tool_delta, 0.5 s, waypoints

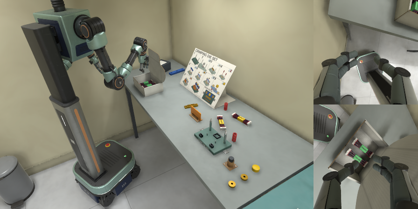R -150 635 1418, -2 94 35, 34 -33 88, 32, tips 0 -25 145, 12 24 147, -12 24 147. L -506 690 1551, 39 92 1, 53 -22 -82, 38, tips 0 28 145, 12 -27 147, -12 -27 146. Base. Camera 815, -5 56 83, 100 9 0

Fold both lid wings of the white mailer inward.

R500500500500500500501t500501500i500500500m500500500 L500500500500500500500t500500500i500499500m500500500 B503508335
